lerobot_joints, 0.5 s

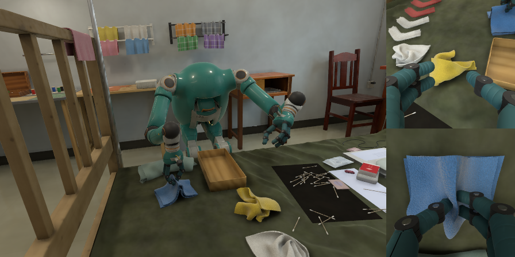R joints 72 36 -2 86 32 -115 92, 602 -288 75, 0 -2 -100, 27 -96 2, 3, tips 0 -5 146, 12 14 147, -12 15 148. L joints 81 39 -5 84 72 -80 35, 704 110 236, 34 -71 -62, -94 -24 -25, 42, tips 0 30 146, 12 -29 147, -12 -29 146. Torso joints 171. Base. Camera 1448 -365 597, -93 19 -32, 22 97 -6
{"right_j1.pos": 71.8, "right_j2.pos": 35.5, "right_j3.pos": -1.5, "right_j4.pos": 86.1, "right_j5.pos": 31.9, "right_j6.pos": -115.3, "right_j7.pos": 91.9, "right_grip.pos": 2, "right_thumb_x.pos": 0.0, "right_thumb_y.pos": -5.4, "right_thumb_z.pos": 146.0, "right_index_x.pos": 11.5, "right_index_y.pos": 13.9, "right_index_z.pos": 147.2, "right_middle_x.pos": -11.5, "right_middle_y.pos": 14.6, "right_middle_z.pos": 147.6, "left_j1.pos": 81.4, "left_j2.pos": 39.2, "left_j3.pos": -4.5, "left_j4.pos": 83.6, "left_j5.pos": 71.7, "left_j6.pos": -79.8, "left_j7.pos": 35.3, "left_grip.pos": 33, "left_thumb_x.pos": 0.0, "left_thumb_y.pos": 29.9, "left_thumb_z.pos": 145.7, "left_index_x.pos": 11.5, "left_index_y.pos": -29.1, "left_index_z.pos": 146.6, "left_middle_x.pos": -11.5, "left_middle_y.pos": -28.8, "left_middle_z.pos": 146.5, "t1.pos": 170.8, "forward.pos": 0.0, "left.pos": 0.0, "turn_left.pos": 0.0}

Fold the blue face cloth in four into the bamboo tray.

{"right_j1.pos": 72.8, "right_j2.pos": 38.6, "right_j3.pos": -4.1, "right_j4.pos": 87.0, "right_j5.pos": 36.5, "right_j6.pos": -115.5, "right_j7.pos": 93.5, "right_grip.pos": 0, "right_thumb_x.pos": 0.0, "right_thumb_y.pos": 7.9, "right_thumb_z.pos": 139.7, "right_index_x.pos": 11.5, "right_index_y.pos": 2.6, "right_index_z.pos": 142.7, "right_middle_x.pos": -11.5, "right_middle_y.pos": 2.5, "right_middle_z.pos": 143.1, "left_j1.pos": 81.4, "left_j2.pos": 39.2, "left_j3.pos": -4.5, "left_j4.pos": 83.7, "left_j5.pos": 71.7, "left_j6.pos": -79.8, "left_j7.pos": 35.3, "left_grip.pos": 33, "left_thumb_x.pos": 0.0, "left_thumb_y.pos": 29.8, "left_thumb_z.pos": 145.8, "left_index_x.pos": 11.5, "left_index_y.pos": -29.6, "left_index_z.pos": 146.8, "left_middle_x.pos": -11.5, "left_middle_y.pos": -28.7, "left_middle_z.pos": 146.5, "t1.pos": 171.0, "forward.pos": 0.0, "left.pos": 0.0, "turn_left.pos": 0.0}
